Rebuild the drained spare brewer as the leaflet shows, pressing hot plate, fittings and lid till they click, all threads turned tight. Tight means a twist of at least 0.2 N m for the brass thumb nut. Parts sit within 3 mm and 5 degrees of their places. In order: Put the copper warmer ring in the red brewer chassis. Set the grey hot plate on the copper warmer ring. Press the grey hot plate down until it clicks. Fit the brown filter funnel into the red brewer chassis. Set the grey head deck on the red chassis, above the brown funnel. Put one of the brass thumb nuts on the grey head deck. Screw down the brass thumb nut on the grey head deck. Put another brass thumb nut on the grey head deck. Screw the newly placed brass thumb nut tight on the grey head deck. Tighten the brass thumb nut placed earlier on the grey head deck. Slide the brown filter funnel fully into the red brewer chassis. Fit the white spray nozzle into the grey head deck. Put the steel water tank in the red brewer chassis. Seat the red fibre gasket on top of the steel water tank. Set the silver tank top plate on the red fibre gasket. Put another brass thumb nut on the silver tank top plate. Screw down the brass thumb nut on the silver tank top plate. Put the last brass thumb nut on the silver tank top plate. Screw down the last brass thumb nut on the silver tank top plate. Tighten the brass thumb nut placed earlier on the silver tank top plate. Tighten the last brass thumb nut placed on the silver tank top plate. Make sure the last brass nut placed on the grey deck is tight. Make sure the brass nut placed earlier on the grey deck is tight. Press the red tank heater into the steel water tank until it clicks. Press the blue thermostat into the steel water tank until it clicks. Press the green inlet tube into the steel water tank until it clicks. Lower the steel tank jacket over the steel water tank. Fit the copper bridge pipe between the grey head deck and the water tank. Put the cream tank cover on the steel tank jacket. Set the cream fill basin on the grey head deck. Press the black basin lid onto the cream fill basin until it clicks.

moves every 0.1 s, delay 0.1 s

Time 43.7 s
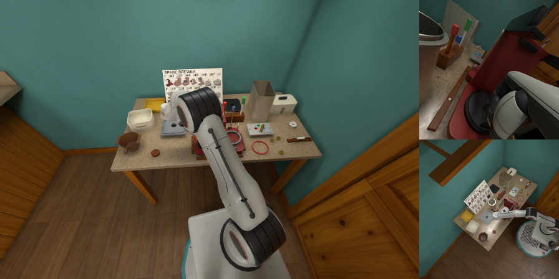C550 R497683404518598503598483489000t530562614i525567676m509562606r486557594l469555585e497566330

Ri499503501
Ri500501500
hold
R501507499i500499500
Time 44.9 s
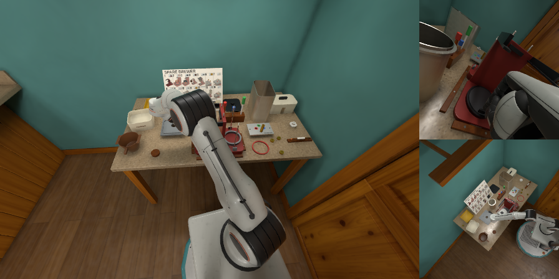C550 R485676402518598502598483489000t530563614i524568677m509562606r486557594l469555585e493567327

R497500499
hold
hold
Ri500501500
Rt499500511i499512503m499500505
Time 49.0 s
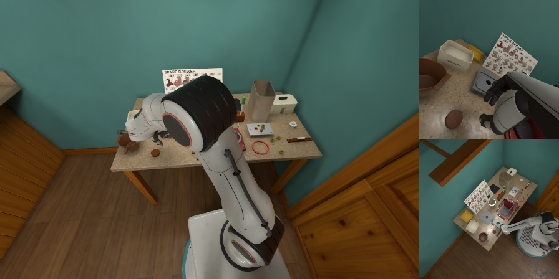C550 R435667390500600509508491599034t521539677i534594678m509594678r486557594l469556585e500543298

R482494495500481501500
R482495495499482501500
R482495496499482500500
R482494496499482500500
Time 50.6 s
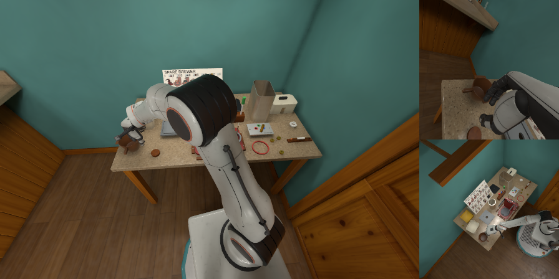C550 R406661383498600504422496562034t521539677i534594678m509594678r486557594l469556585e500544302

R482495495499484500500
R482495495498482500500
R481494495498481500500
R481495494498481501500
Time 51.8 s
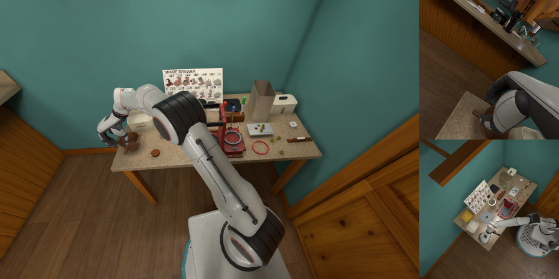C550 R384660377501600500400501495034t521539677i534594678m509594678r486557594l469556585e487561316

hold
hold
hold
hold
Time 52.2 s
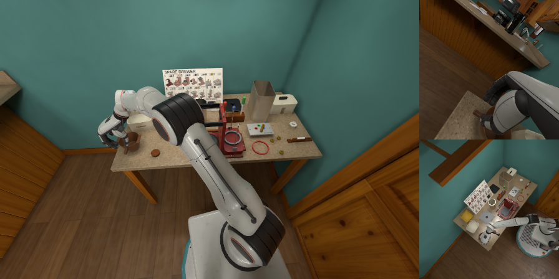C550 R383663377500600500400500493034t521539677i534594678m509594678r486557594l469556585e486563317

R502506499
R503515498
R504523498
R503525499
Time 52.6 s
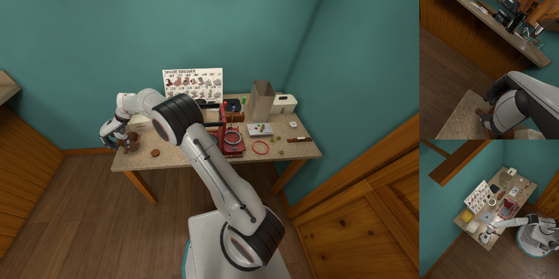C550 R384667376500600500400500493034t521539677i534594678m509594678r486557594l469556585e486564317

R502522499
R502516499
R502509499
R501506499
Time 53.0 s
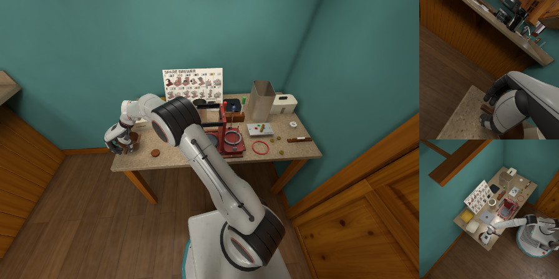C550 R384676376500600500400500493034t521539677i534594678m509594678r486557594l469556585e484567319

R501503500
hold
hold
R501498499
hold
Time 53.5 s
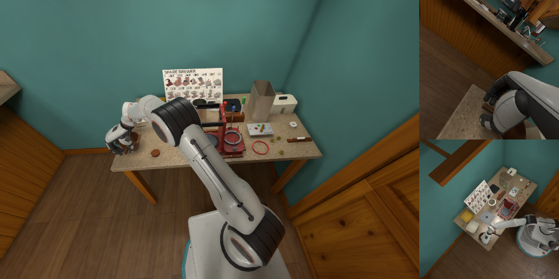C550 R384678376500600500400500493034t521539677i534594678m509594678r486557594l469556585e484568319

hold
Rt500506500i500494500m500494500
hold
Rt500505500i500494500m500494500
Rt500505500i500494500m500494500
Rt500505500i500494500m500494500
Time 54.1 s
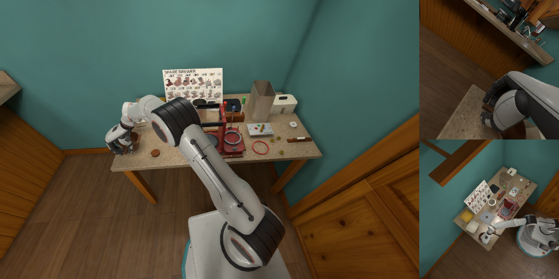C550 R384678376500600500400500493022t522545677i534588678m509588678r486557594l469556585e484568319

Rt500505500i500494500m500494500
Rt500505500i500494500m500494500
Rt499500500i500494500m500499500
Rt500507498i499497499m500497498l501500499
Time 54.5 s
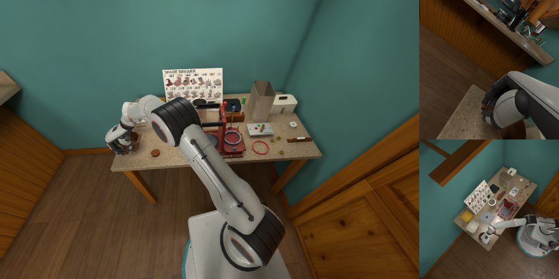C550 R384678376500600500400500493011t522549677i534581679m509582679r486557594l469556585e484568319

Rt502519494i498493497m500492496r500501496l501500497
Rt503530489i497489494m499487493r500500496l501501496
Rt503531488i497486494m499485493r500500496l501501496
Ri497485494r500500496l501501496
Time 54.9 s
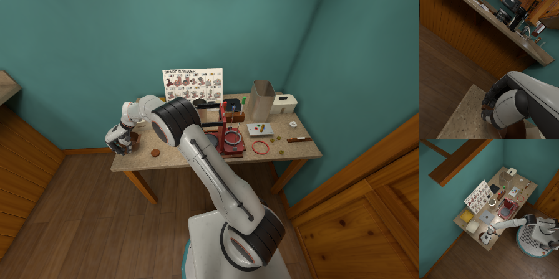C550 R384678376500600500400500493009t521551677i533580678m509581678r486557591l470556582e484568319

Rr500500496
Rr500501496l500501497
Rr500501496l500501497
hold
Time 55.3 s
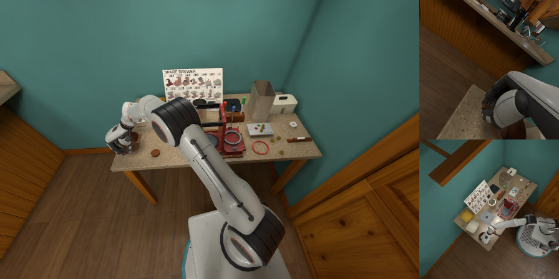C550 R384678376500600500400500493008t521551676i533580678m509581678r486557586l470557578e484567319

R501497499r500501496l500501497
R501494499
R502489500500501500500
R505484501500502500500m499485493r499502498l500501498
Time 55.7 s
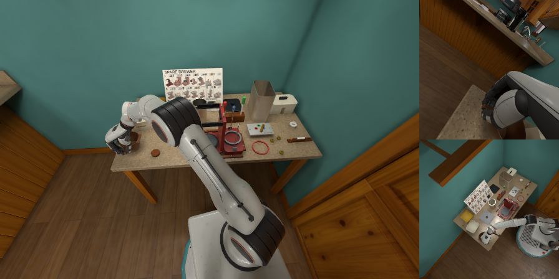C550 R384677376500600500400500493008t521551676i533580678m509581678r486558581l469559574e484567319

R510479502500505500500
R515476504500509500500
R521477505501513500500
R526480507501516500500
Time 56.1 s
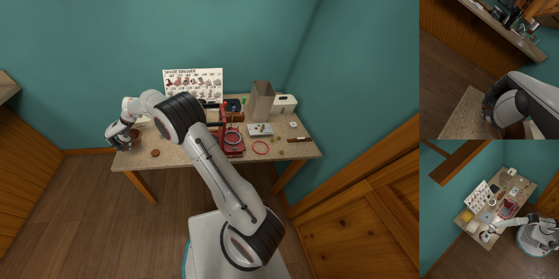C550 R388669378500600500400500501008t521551676i533580678m509581678r486560579l469560572e488561316

R528481507500518500500
R529481508500519499500
R530482508500519499500
R529482508500518499500
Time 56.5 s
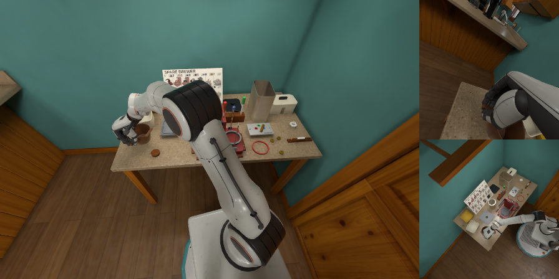C550 R399661381499600500404499528008t521551676i533580678m509581678r486560579l469560572e496551310

R529482508501518499500
R529482508501518498500
R530482508501518498500
R530482509500518499500
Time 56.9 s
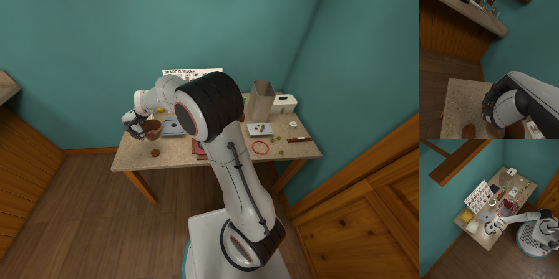C550 R412654385499600500415499553008t521551676i533580678m509581678r486560579l469560572e504543303

R529481509500518499500
R529482508500518498500
R529482508501519498500
R530482509501519498500
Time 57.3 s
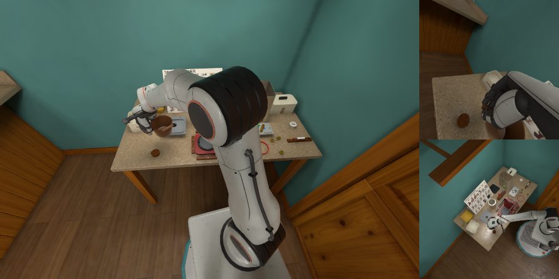C550 R424647389498600499433499574008t521551676i533580678m509581678r486560579l469560572e511538297

R530481509501518498500
R530482509500518498500
R530483508500518498500
R531484508500517498500
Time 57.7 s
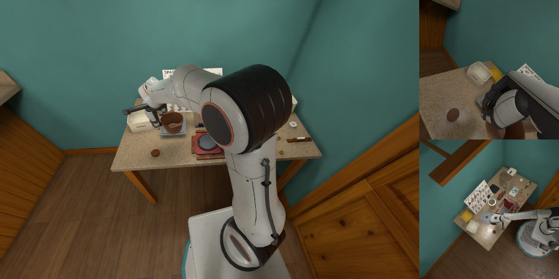C550 R436639393498600500456500590008t521552676i533580678m509581678r486560579l469560572e516535291

R532487507500515498500
R531491506500511498500
R526495504501507499500
R519498503
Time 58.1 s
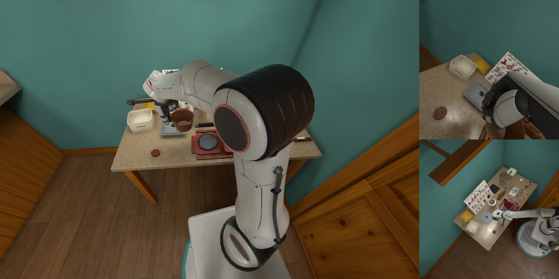C550 R449634396499600499477500597008t521552676i533580678m509581678r486560579l469560572e520533288

R512500501500501499500
R505500500
hold
hold
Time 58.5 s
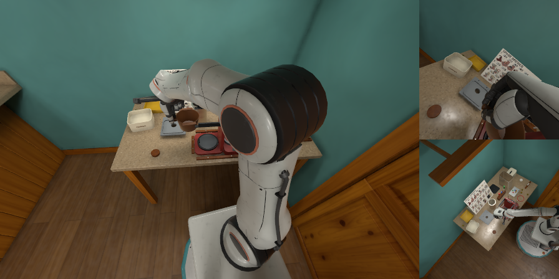C550 R454634397499600500480500598008t521552676i533580678m509581678r486560579l469560572e522533286

R501499499500500499500t504529489i498485495m498484492r500501500
hold
hold
R502499499501500499500
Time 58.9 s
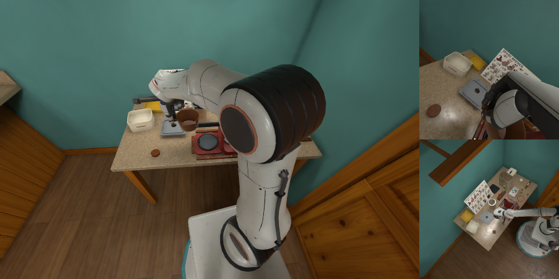C550 R454634397500600500480500598008t522551676i534580678m508581678r486561579l469560572e522533287

R503499499
R504499498502501498500
R506499498503501498500
R506499498
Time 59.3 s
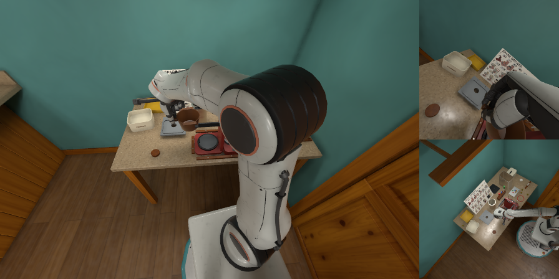C550 R455634396501600501481499598008t522551676i534580678m508581678r486561580l469560572e522533286

R506499499
R506499500500500499500
R507499500
R506499498
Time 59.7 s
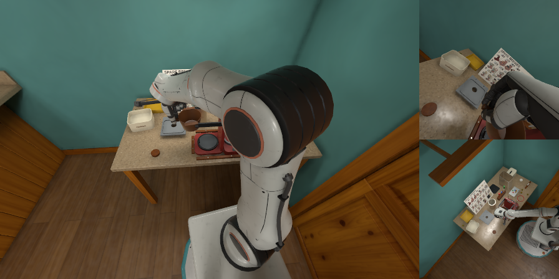C550 R458634396503600503481498598008t522551676i534580678m508581678r486561580l469560572e523532285

R504498497
R504498497500501500500
R504499498500502500500
R504500500500503500500
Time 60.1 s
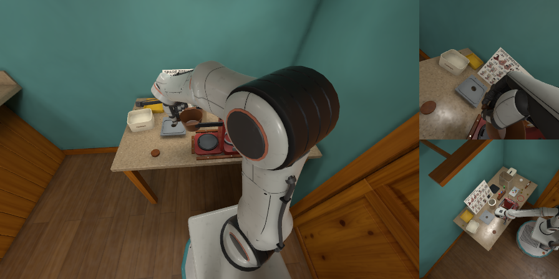C550 R459634396503600503481498598008t522551676i534580678m508581678r486561580l469560572e524532284

R504499502500503500500
R505499503500503500500
R506499503500504499500
R505499503500504499500
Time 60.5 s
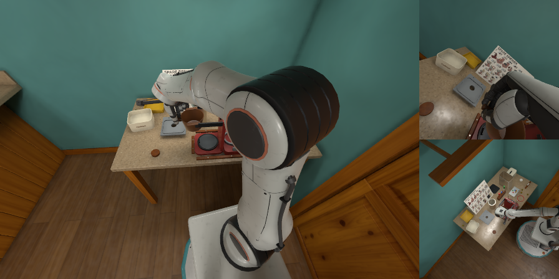C550 R461634397502600503485498599008t521551676i534580678m508581678r486561580l469560572e524532284

R504498503501504500500
R505498504501503500500
R505499503500503500500
R505499503500503500500
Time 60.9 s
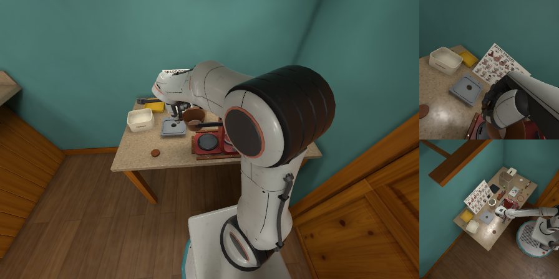C550 R462634398503600503491497600008t521551676i534580678m508581678r486561580l469560572e523532285

R506498502
R506498501
R505499501
R504499500
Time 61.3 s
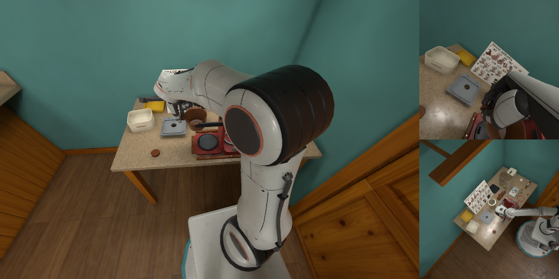C550 R464634400502600503493497600008t522551677i534580678m508581678r486561580l469560572e523532286

hold
hold
hold
R504499500
R509499500
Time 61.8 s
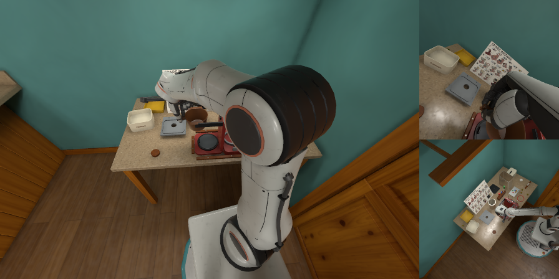C550 R465634400503600503493497600008t522551677i534580678m508581678r486561580l469560572e524532285

R516499501
R520499501
R521499501
R521499501
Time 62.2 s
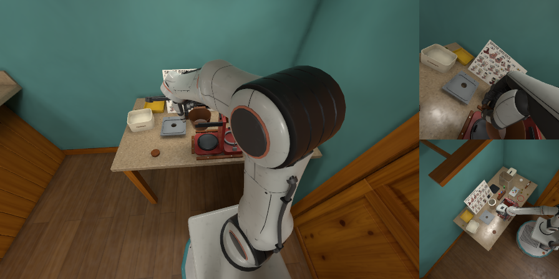C550 R470634400503600503493497600008t522551677i534580678m508581678r486561580l469560572e525532284

R517499500
R512499500
R506499500
hold
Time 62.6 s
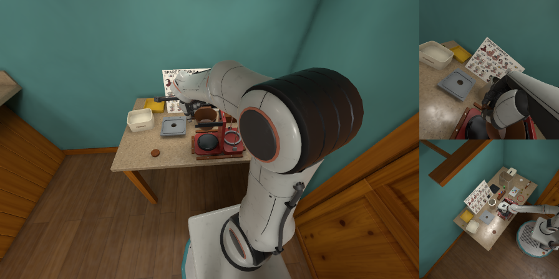C550 R478634401502600503493497600008t522551677i534580678m508581678r486561580l469560572e528531282

hold
hold
R501498499
R502498499
R504499499
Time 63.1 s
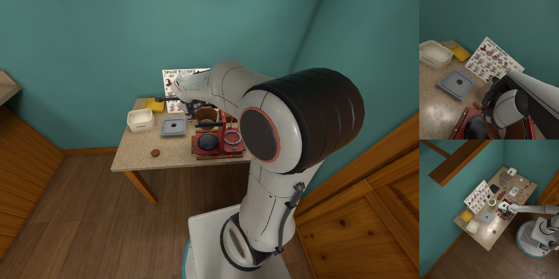C550 R478635401503600503493497600008t522551677i534580678m508581678r486561580l469560572e528531282

R505499500
R505499500
R505499499
R505499499
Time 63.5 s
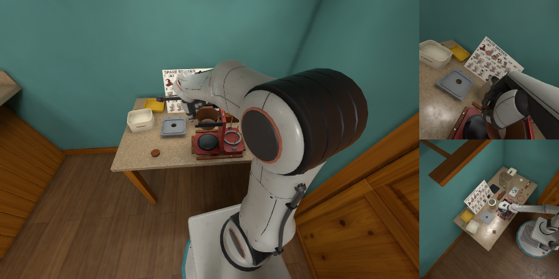C550 R480634401503600503493497600008t522551677i534580678m508581678r486561580l469560572e528531282

hold
R503499499
R501499499
hold
Ri497485494m499485493
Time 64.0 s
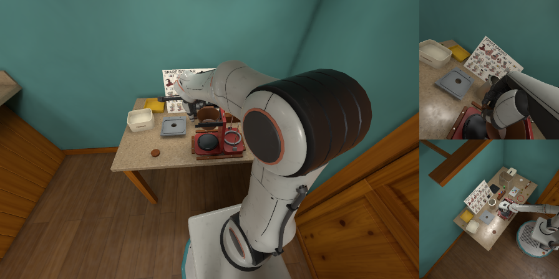C550 R481634401503600503493497600008t522551677i534580678m508581678r486561580l469560572e528531281

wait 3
R500500499
R499501499
hold
hold
